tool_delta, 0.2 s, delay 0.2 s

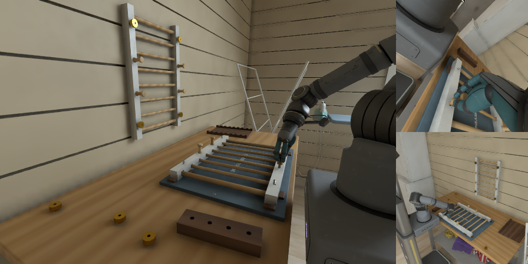R 268 231 578, -8 100 5, -74 -2 -67, 3, tips 13 30 104, 20 43 104, 5 49 105. Base. Camera 309, 0 24 97, 100 0 0

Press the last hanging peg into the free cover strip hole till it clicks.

R500501505500500500497t499507498i500498499m500494498
